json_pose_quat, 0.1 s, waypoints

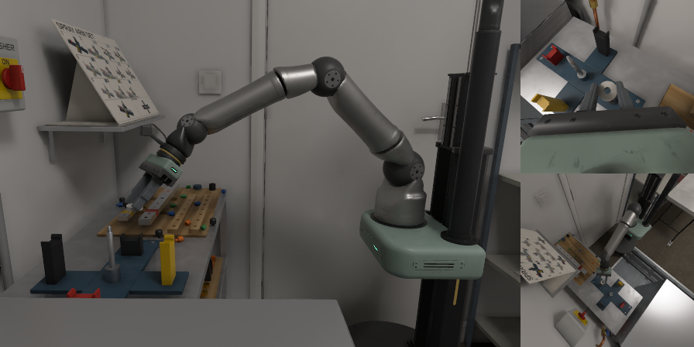R 759 254 143, 54 44 -72, 62 -78 0, 32. Base. Camera 478 1070 403, -1 -97 -23, -100 1 1
{"arm": {"position": [0.759, 0.254, 0.143], "rotation": [0.125, -0.875, -0.306, -0.354], "gripper": 0.032}, "base": [0.000, 0.000, 0.000]}

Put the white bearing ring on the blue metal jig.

{"arm": {"position": [0.744, 0.339, 0.153], "rotation": [0.145, -0.855, -0.349, -0.355], "gripper": 0.023}}
